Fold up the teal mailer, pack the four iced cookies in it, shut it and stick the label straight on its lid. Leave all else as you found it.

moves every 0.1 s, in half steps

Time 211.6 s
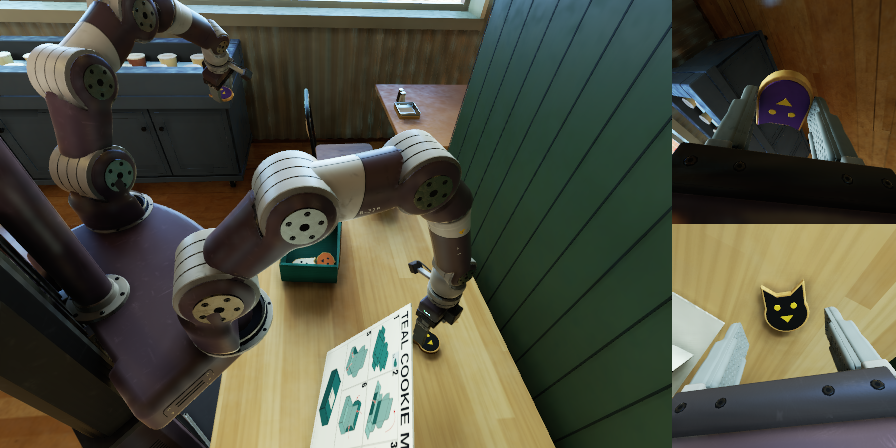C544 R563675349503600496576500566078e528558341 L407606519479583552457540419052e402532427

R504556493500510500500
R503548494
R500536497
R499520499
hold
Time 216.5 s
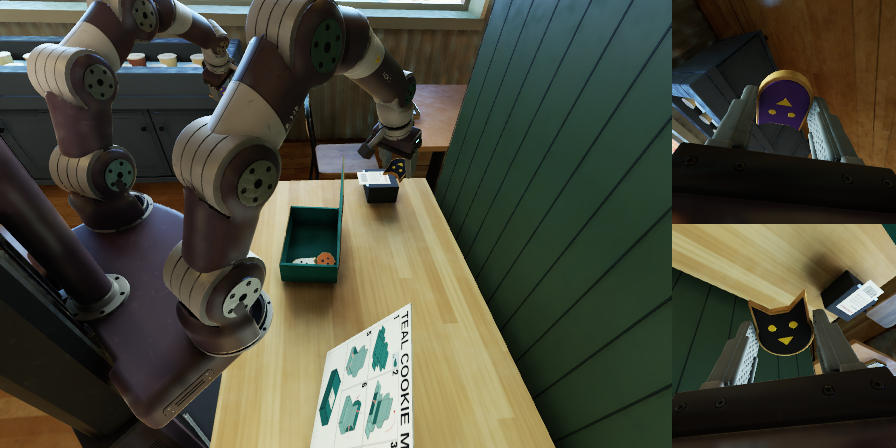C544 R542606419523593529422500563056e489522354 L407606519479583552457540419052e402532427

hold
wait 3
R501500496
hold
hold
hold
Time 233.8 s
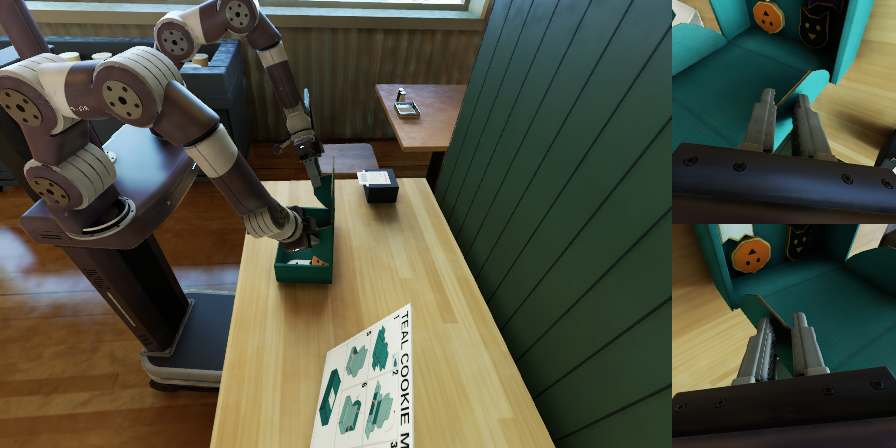C544 R490644395538574555478450584020e431543369 L490646448534574443526551582021e442539478

R456536514503496483500 L459536495497500482500
R460542513503494483500 L463542496497502482500
R469544509501496482500 L471544499497502482500
R477542506501498484500 L476544500499502484500
R480538501501498484500 L482540501499502484500
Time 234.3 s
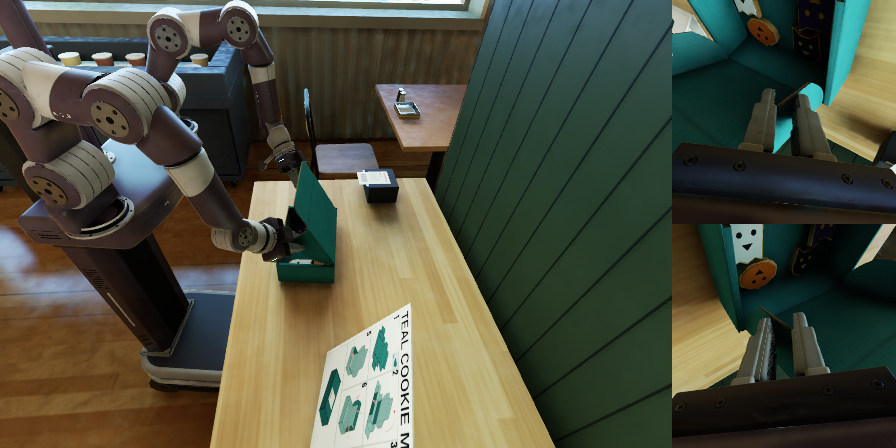C544 R481652396550567555470455584021e425552369 L481653448547566442534547582020e441548480

R484530499501498484500 L486532502500502486500
R490518500 L490520502499502492500
R496506501502498498500
hold
L500502500498500500500
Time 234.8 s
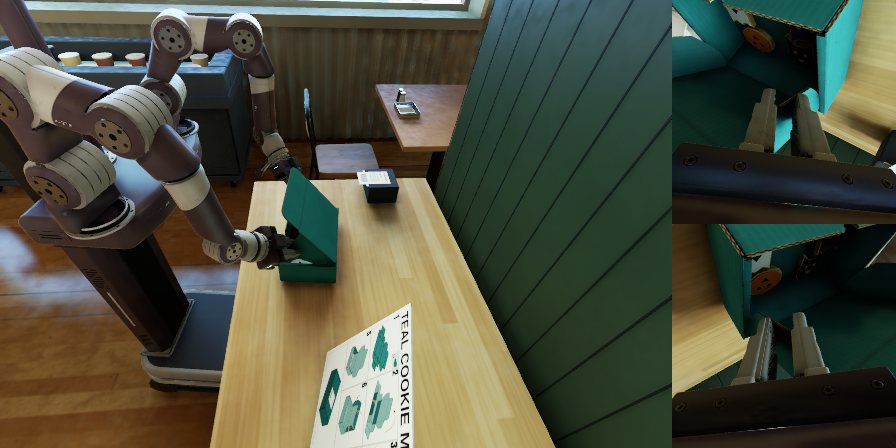C544 R479657396556562555465458584020e423557368 L478659449553562442538543582020e442554482

hold
hold
L498498500500500500500
hold
hold
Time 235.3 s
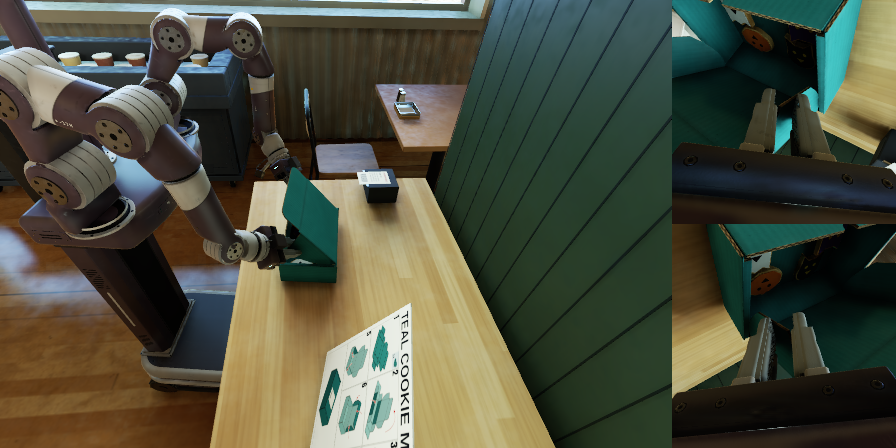C544 R479657396556563555465458584020e423557368 L479658449553563443538542582019e442553481

hold
R498500500502500500504 L498500500498500500515
hold
hold
hold
L498496498
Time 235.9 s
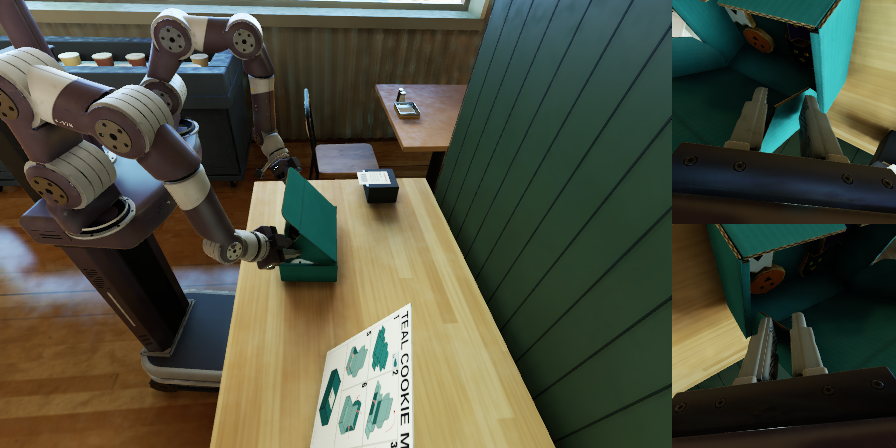C544 R479657396556562554465458584018e423557368 L478659449553562443538543582034e442554482

R490504502504498499500 L486480502498502500500
R482510503505498495500e503508495 L471460507498504500500e459464507
R482512503503498493500e501518494 L479452518512518498500
R486510502503498493500e501522496 L499454531528536497500
R494506501503500495500e505512495 L526464542540550497500e484444503
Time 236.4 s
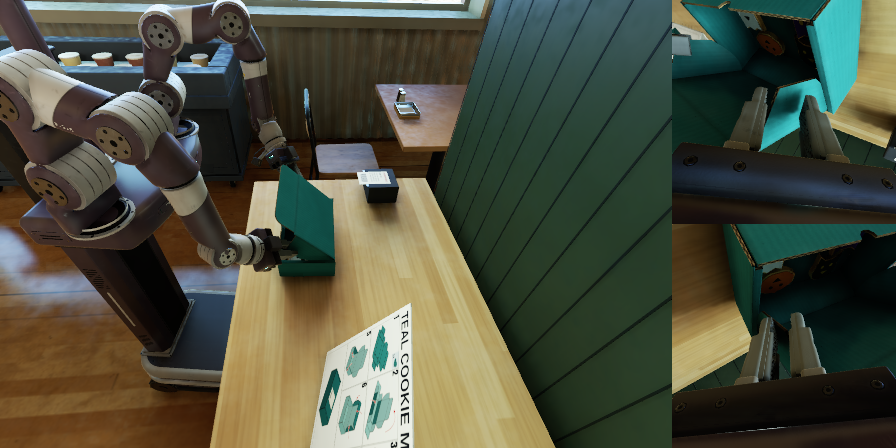C544 R477659396558559556463459583016e423559368 L475651451548565441546538580035e435544483

R497506496 L543474549546556496500
L556480543546560494500
L568480529541562491500
L580488492531568491500
L588494460521572492500
